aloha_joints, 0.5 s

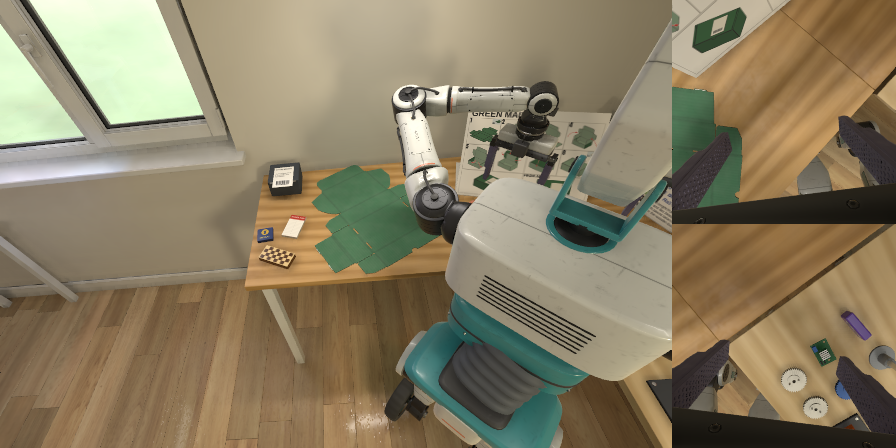R joints 104 35 -88 97 102 -98 63, 461 -148 966, 0 0 -100, 0 -100 0, 128. L joints 110 48 -93 113 107 -95 66, 400 192 965, 0 0 -100, 0 -100 0, 128. Torso joints 290. Base. Camera -440 22 1648, 45 50 -74, 67 -74 -9
[1.922, 0.830, -1.628, 1.976, 1.867, -1.663, 1.154, 1.00, 1.807, 0.610, -1.537, 1.686, 1.787, -1.716, 1.095, 1.00, 0.290, 0.000, 0.000, 0.000]

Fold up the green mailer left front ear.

[1.922, 0.831, -1.628, 1.976, 1.868, -1.664, 1.154, 1.00, 1.808, 0.611, -1.536, 1.691, 1.786, -1.715, 1.099, 1.00, 0.290, 0.008, 0.002, 0.328]
